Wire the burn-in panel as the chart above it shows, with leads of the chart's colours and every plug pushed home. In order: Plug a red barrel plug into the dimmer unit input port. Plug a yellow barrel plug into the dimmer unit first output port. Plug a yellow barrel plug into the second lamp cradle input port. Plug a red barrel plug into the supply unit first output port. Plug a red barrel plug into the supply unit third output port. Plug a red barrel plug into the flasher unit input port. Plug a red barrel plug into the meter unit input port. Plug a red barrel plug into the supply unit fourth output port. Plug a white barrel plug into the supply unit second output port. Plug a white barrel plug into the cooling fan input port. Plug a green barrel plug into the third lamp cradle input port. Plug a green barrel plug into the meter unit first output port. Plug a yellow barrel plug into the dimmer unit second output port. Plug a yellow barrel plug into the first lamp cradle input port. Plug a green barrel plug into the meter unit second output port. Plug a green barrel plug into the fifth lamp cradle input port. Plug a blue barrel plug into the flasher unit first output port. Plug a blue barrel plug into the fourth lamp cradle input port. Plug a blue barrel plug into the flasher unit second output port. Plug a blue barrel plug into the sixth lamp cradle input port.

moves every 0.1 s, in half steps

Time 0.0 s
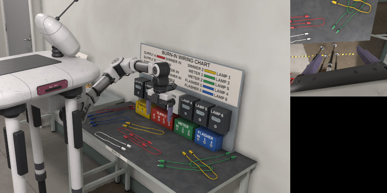C521 R526658602500600501578501438110e475618672

hold
B500501494
B502502480
B503503461
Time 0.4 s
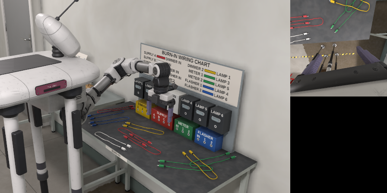C521 R527658598500600501576500435110e477618671

B504504447
B504505444
B504505452
B503503468
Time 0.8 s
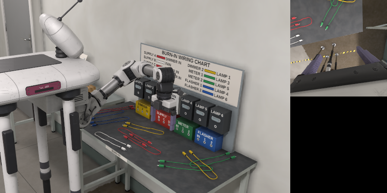C521 R530658579500600501566501425110e491618659

hold
hold
hold
hold
